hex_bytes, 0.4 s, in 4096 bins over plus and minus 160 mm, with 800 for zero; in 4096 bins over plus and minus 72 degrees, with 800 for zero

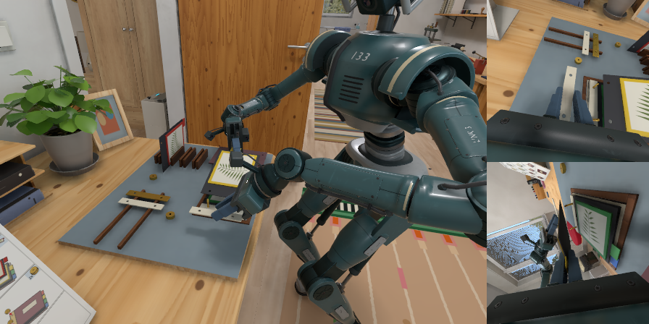R -6 379 723, 12 25 -96, 6 96 26, 4. L -42 404 500, -71 69 17, 22 0 97, 21. Base. Camera 1255, 1 48 88, 100 -3 0

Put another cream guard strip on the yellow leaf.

83080B87080C7F17FEFF5800800800800800800FFF800800800
